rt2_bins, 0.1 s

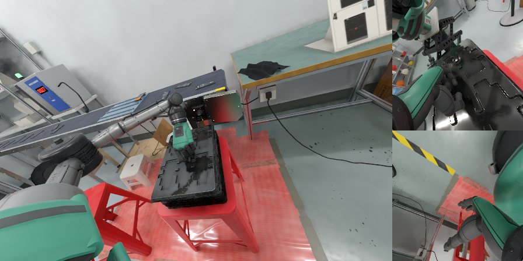R 316 -164 329, 92 38 10, 5 14 -99, 96, tips 15 -12 123, 21 106 124, 4 106 125, -13 107 122, -28 104 102. L 460 411 618, 0 0 -100, 81 59 0, 9, tips 17 -30 107, 18 -64 107, 6 -45 63, -10 -43 56, -22 -42 51. Base. Head 42 16. Camera 296 63 999, 47 64 -60, 58 -74 -34

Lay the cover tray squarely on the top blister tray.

0 128 128 128 128 128 128 0 128 128 128 128 128 128 128 128 128 128 128 128 128 128 128 130 129 124 128 128 128 255 128 128 128 128 128 128 128 128 128 128 128 128 128 128 128 128 128 128 128 128
